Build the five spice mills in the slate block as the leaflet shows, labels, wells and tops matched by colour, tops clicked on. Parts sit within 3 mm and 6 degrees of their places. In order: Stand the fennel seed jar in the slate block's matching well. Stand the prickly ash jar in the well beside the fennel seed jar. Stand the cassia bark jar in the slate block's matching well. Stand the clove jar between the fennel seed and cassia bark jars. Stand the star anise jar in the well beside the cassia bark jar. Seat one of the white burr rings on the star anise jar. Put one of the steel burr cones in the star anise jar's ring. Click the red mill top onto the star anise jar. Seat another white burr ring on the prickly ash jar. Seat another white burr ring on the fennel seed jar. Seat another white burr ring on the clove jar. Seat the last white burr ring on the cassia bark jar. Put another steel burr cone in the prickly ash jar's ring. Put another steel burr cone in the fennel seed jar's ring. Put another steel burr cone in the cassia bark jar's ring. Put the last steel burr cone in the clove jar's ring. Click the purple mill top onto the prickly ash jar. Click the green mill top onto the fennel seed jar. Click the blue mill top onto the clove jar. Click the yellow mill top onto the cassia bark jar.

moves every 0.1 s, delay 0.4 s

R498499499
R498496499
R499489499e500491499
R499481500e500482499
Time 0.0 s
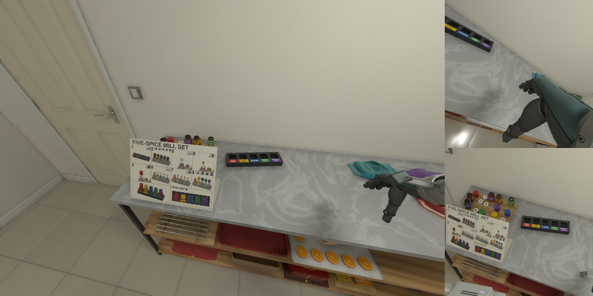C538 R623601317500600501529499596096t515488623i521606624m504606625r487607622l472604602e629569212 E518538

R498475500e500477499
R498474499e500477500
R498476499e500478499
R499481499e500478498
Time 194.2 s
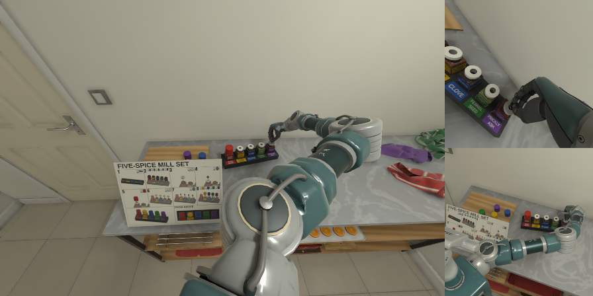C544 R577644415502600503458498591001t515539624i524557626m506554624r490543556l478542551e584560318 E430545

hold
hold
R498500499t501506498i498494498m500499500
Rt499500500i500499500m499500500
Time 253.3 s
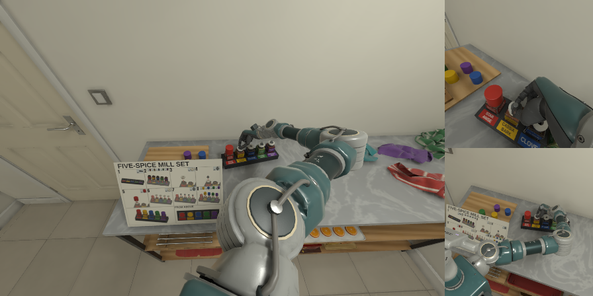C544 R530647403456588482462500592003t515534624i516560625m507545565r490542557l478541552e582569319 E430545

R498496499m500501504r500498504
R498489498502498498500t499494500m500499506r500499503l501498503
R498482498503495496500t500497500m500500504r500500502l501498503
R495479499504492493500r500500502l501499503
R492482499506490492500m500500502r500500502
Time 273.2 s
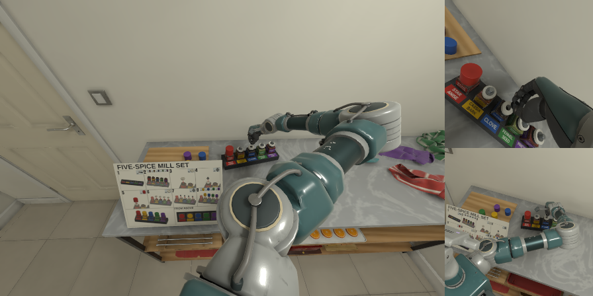C544 R546640405500600504460497592000t515541624i525560626m506550622r490543556l478542551e585549316 E430545

hold
R498500498
R498503498
R497506499
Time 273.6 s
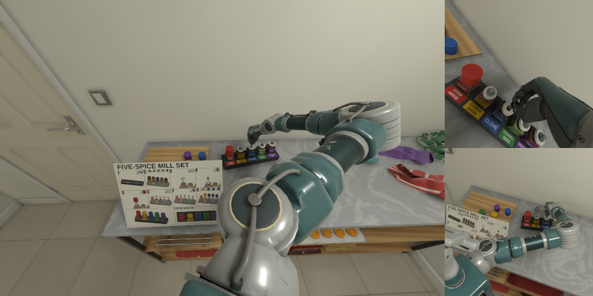C544 R545640405500600504460497592000t515541624i525560626m506550622r490543556l478542551e585549317 E430545

R497507499
R498506499
R499506499
R498505498
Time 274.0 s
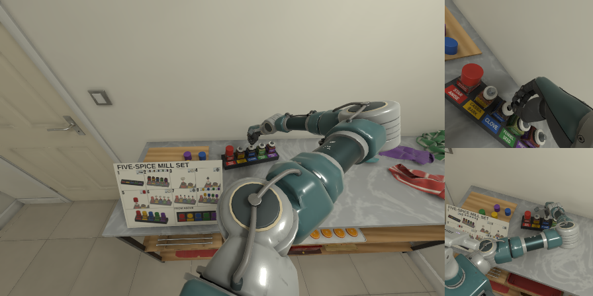C544 R545641405500600504460497592000t515541624i525560626m506550622r490543556l478542551e584550317 E430545

R498505498
R498505498
R498505499
R498504499
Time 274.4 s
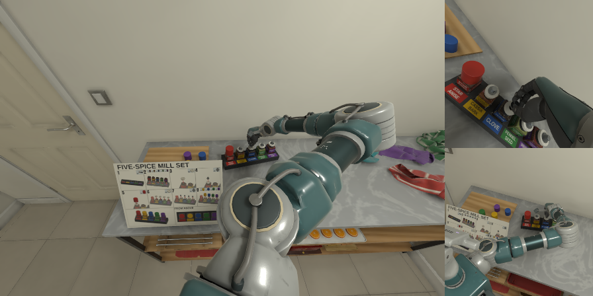C544 R545644405500600504460497592000t515541624i525560626m506550622r490543556l478542551e584551318 E430545

Rt504507498i498491497m500499499
Rt504509497m500498499
Rt504510497i497491497
Rt504511496i497490497m500498499
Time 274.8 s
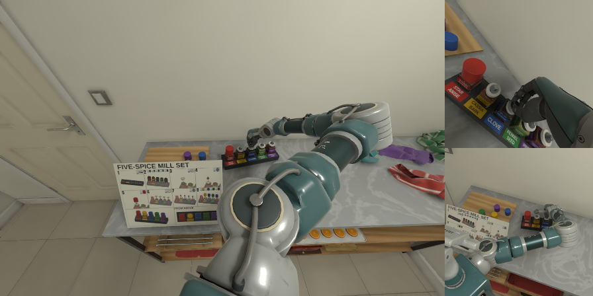C544 R545646405500600504460497592000t515540624i525559626m506550622r490543556l478542551e583552319 E430545

hold
Rt502507498i499494498
Rt500502500i500498500m500499500
Rt500499500i500501500m500501500
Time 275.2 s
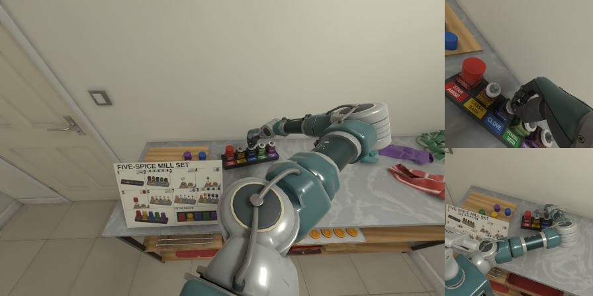C544 R545646405500600504460496592000t516540624i524559626m506549622r490543556l478542551e583552319 E430545

R498500498t500499500i500502500m500502500
R497496498t500498499m500503500
R497486499t500497500i499502500m500504501
R492478499500499500500t500492500i499505499m500510502r500499502l500499501
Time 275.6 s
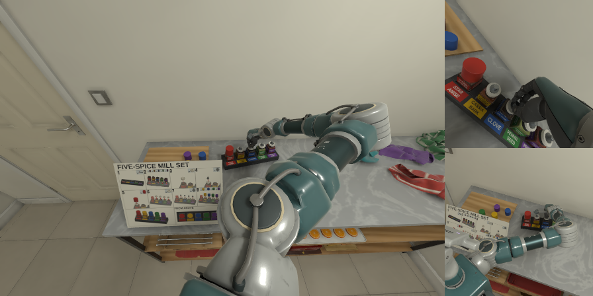C544 R545646405500600504460497592001t516539625i525560627m506549622r490543556l478542551e583552319 E430545

R480478497500497500500t500488500i499510499m500515502r500498506l501498505e500497500
R465483497500495500500t500484500i500513499m501519502r500499505l500499504
R454491498499493500500t500483500i500515499m501520501r500499503l501498503
R447498499499491499500t500487500i500510500m500514501r500500502l500499504
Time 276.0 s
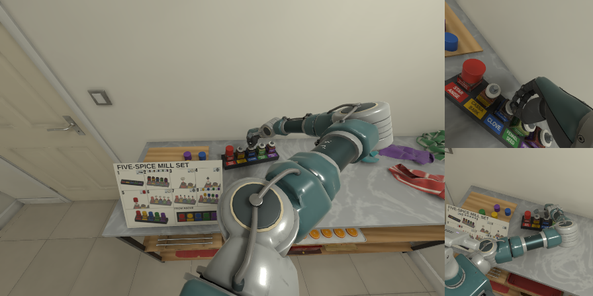C545 R544642405500600504460497591009t515535624i524563626m506555623r490542556l478541551e584549318 E430545

R445500499500491499500m500508501r500500502l501499504
R445501498500492500500r500500502l500501503e480507522
R446502497499492500500r500500502l500500502e478510523
R447503497499491500500r500500502e475509524
